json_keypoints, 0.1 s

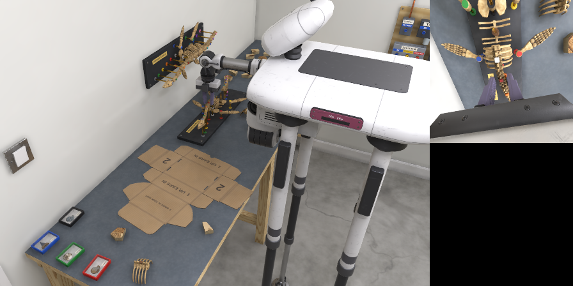R 653 -337 123, 0 -1 -100, -99 -12 0, 25. Base. Camera -120 1069 1062, 37 -71 -60, -89 -46 -1
{"arm": {"points": [652.9, -335.9, 243.4, 675.6, -333.9, 123.5, 630.8, -339.2, 123.4]}, "base": [0.0, 0.0, 0.000]}

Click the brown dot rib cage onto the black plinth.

{"arm": {"points": [646.0, -310.3, 268.7, 668.5, -307.0, 148.7, 624.1, -314.6, 148.6]}}
